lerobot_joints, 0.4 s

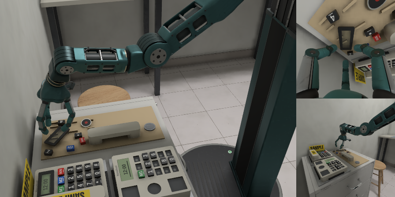R joints -16 50 50 -24 -76 -102, 682 169 63, 15 31 -94, -59 79 17, 51, tips 0 -34 153, 29 17 153, -29 17 153. Torso joints 556. Base. Camera 411 914 696, -4 -81 -58, -100 5 0
{"j1.pos": -16.2, "j2.pos": 50.0, "j3.pos": 50.5, "j4.pos": -24.0, "j5.pos": -76.0, "j6.pos": -102.0, "grip.pos": 34, "thumb_x.pos": 0.0, "thumb_y.pos": -33.9, "thumb_z.pos": 152.8, "index_x.pos": 29.1, "index_y.pos": 16.8, "index_z.pos": 152.6, "middle_x.pos": -29.0, "middle_y.pos": 16.7, "middle_z.pos": 152.8, "t1.pos": 556.2, "forward.pos": 0.0, "left.pos": 0.0, "turn_left.pos": 0.0}

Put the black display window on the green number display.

{"j1.pos": -16.3, "j2.pos": 49.7, "j3.pos": 46.9, "j4.pos": -24.5, "j5.pos": -72.5, "j6.pos": -100.3, "grip.pos": 34, "thumb_x.pos": 0.0, "thumb_y.pos": -33.4, "thumb_z.pos": 152.9, "index_x.pos": 28.9, "index_y.pos": 16.5, "index_z.pos": 152.4, "middle_x.pos": -29.0, "middle_y.pos": 16.8, "middle_z.pos": 152.6, "t1.pos": 556.2, "forward.pos": 0.0, "left.pos": 0.0, "turn_left.pos": 0.0}
